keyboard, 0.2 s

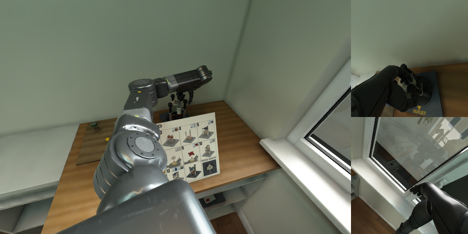R 498 175 -88, 0 100 0, 91 0 42, 96, tips 15 -12 123, 21 106 124, 4 106 125, -13 107 122, -28 104 102. L 59 475 701, 0 100 0, 76 0 -65, 41, tips 15 -19 124, 24 -75 126, 6 -75 125, -10 -40 66, -21 -39 59. Base. Head 65 41. Camera 1483, 0 65 76, 100 0 0

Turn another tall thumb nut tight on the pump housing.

L> x10 thumb 0 -5 0 index 0 6 0 middle 0 5 0
